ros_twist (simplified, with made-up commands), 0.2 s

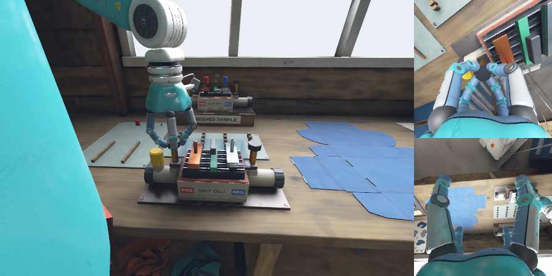R 418 30 450, 0 0 -100, 0 100 0, 126, tips 0 -73 123, 72 0 123, 0 72 123, -72 0 123. L 269 372 118, 0 0 -100, 91 -41 0, 21, tips 0 17 122, 17 0 122, 0 -17 122, -18 0 122. Base. Head 53 28. Camera 132 73 298, 54 70 -47, 79 -61 0

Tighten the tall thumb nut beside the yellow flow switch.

right_twist: {linear: {x: 0.000, y: 0.000, z: 0.000}, angular: {x: 0.00, y: 0.00, z: 0.00}}
right_gripper: {position: 0.126}
right_thumb: {thumb_x: 0.000, thumb_y: 0.000, thumb_z: 0.000}
right_index: {index_x: 0.000, index_y: 0.000, index_z: 0.000}
right_middle: {middle_x: 0.000, middle_y: 0.000, middle_z: 0.000}
right_ring: {ring_x: 0.000, ring_y: 0.000, ring_z: 0.000}
left_twist: {linear: {x: 0.000, y: -0.001, z: -0.010}, angular: {x: 0.00, y: 0.00, z: 0.22}}
left_gripper: {position: 0.006}
left_thumb: {thumb_x: 0.000, thumb_y: 0.000, thumb_z: 0.000}
left_index: {index_x: 0.000, index_y: 0.000, index_z: 0.000}
left_middle: {middle_x: 0.000, middle_y: 0.000, middle_z: 0.000}
left_ring: {ring_x: 0.000, ring_y: 0.000, ring_z: 0.000}
cmd_vel: {linear: {x: 0.000, y: 0.000}, angular: {z: 0.00}}
head: {pan: 0.00, tilt: 0.00}
